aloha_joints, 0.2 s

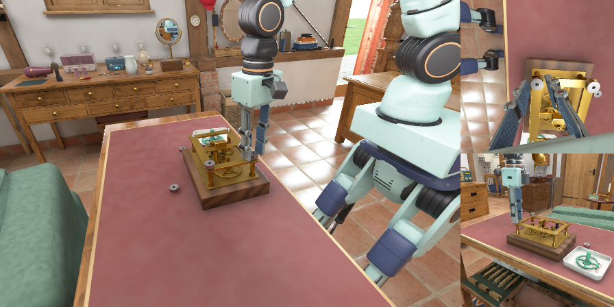R joints 27 22 23 117 -13 43 -106, 447 -58 136, 0 -1 -100, 94 33 0, 34. Torso joints 374. Base. Camera 673 398 428, -29 -81 -52, -94 35 -1
[0.475, 0.389, 0.397, 2.045, -0.227, 0.743, -1.842, 0.24, 0.374, 0.000, 0.000, 0.000]

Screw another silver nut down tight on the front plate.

[0.553, 0.402, 0.488, 2.047, -0.279, 0.748, -2.199, 0.24, 0.374, 0.000, 0.000, 0.000]
